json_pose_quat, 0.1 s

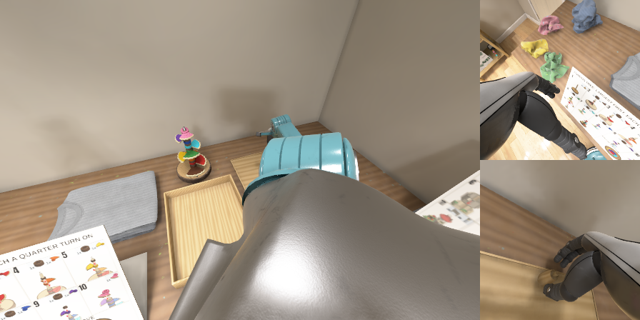R 171 -801 53, -1 0 -100, 25 -97 0, 43, tips 15 18 124, 24 76 126, 6 76 125. L 586 131 405, -31 -40 -86, -79 -40 47, 96, tips 15 12 123, 21 -106 124, 4 -106 125. Base. Head -71 43. Camera 82 -78 630, 24 -69 -69, -94 -33 0
{"right": {"position": [0.171, -0.801, 0.053], "rotation": [0.001, -0.992, -0.128, 0.002], "gripper": 0.043, "thumb": [0.015, 0.018, 0.124], "index": [0.024, 0.076, 0.126], "middle": [0.006, 0.076, 0.125]}, "left": {"position": [0.586, 0.131, 0.405], "rotation": [0.258, 0.836, -0.483, -0.036], "gripper": 0.096, "thumb": [0.015, 0.012, 0.123], "index": [0.021, -0.106, 0.124], "middle": [0.004, -0.106, 0.125]}, "base": [0.000, 0.000, 0.000], "head": [-1.234, 0.756]}

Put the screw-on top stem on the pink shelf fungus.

{"right": {"position": [0.172, -0.801, 0.032], "rotation": [0.001, -0.991, -0.132, 0.002], "gripper": 0.031, "thumb": [0.015, 0.026, 0.124], "index": [0.024, 0.067, 0.126], "middle": [0.006, 0.068, 0.125]}, "head": [-1.232, 0.756]}
